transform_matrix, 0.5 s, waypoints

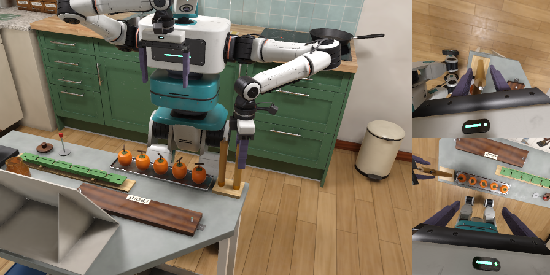R 305 3 349, 0 0 -100, 0 -100 0, 128. L 389 286 138, 0 1 -100, 97 26 0, 52. Base. Camera 1328 354 806, -83 -17 -53, -22 98 3
right matrix: 1.000 0.000 0.000 0.305 0.000 -1.000 0.001 0.003 0.000 -0.001 -1.000 0.349; gripper: 0.128
left matrix: -0.260 0.966 0.001 0.389 0.966 0.260 0.007 0.286 0.006 0.003 -1.000 0.138; gripper: 0.052
base: 0.000 0.000 0.000

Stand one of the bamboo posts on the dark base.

left matrix: -0.260 0.966 0.004 0.390 0.966 0.260 0.005 0.285 0.003 0.005 -1.000 0.132; gripper: 0.017
